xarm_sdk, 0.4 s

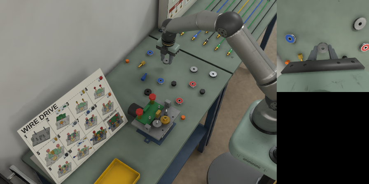R 616 -56 54, 0 0 -100, -100 0 0, 36. Base. Camera 43 991 1249, 37 -51 -78, -82 -58 -1
arm.set_servo_cartesian([615.6, -56.1, 53.8, -179.8, 0.0, -90.1])
arm.set_gripper_position(277)
base.move(0.0, 0.0, 0.0)

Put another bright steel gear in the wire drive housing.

arm.set_servo_cartesian([560.2, 34.8, 107.3, -179.9, 0.0, -90.1])
arm.set_gripper_position(200)
base.move(0.1, 0.2, 0.0)
